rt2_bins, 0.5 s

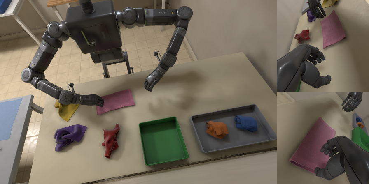R 375 -109 62, -1 5 -100, -11 99 5, 46, tips 15 16 124, 21 77 125, 4 78 125, -13 78 122, -28 80 110. L 341 292 117, 0 0 -100, -35 94 0, 46, tips 15 -16 124, 21 -77 125, 4 -78 125, -12 -78 122, -28 -80 110. Base. Camera 835 204 910, -50 -1 -87, 15 98 -10

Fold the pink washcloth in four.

0 123 129 110 128 128 136 132 128 128 128 128 128 128 128 128 128 128 128 128 128 128 128 128 128 128 128 128 128 132 128 128 128 128 128 128 128 128 128 128 128 128 128 128 128 128 128 128
